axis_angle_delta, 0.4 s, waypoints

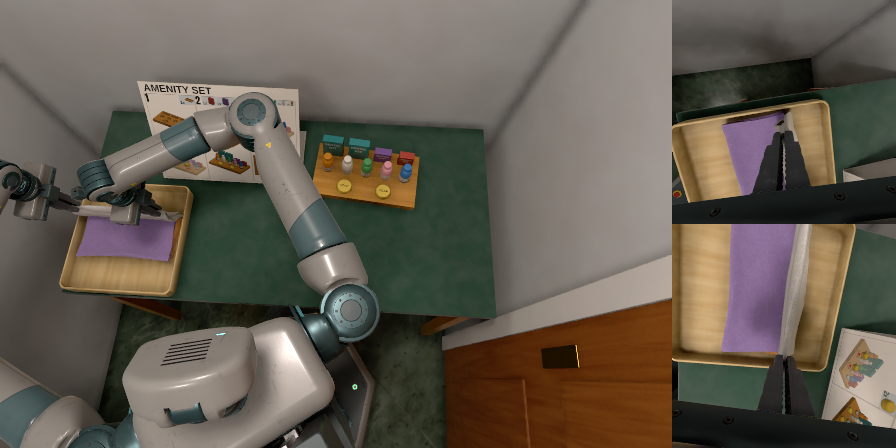R 587 40 131, 12 -8 -99, 82 -56 14, 5. L 711 222 132, 12 -8 -99, 82 -56 15, 5. Base. Camera -9 -160 1161, 29 -18 -94, -51 -86 0

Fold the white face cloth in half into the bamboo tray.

right position: -1.9 1.3 -1.3; rotation: -0.60 -0.80 0.00 5.6; gripper: 0.4
left position: -1.9 1.3 -1.4; rotation: -0.59 -0.81 0.00 5.7; gripper: 0.5
base: 0.0 0.0 0.0
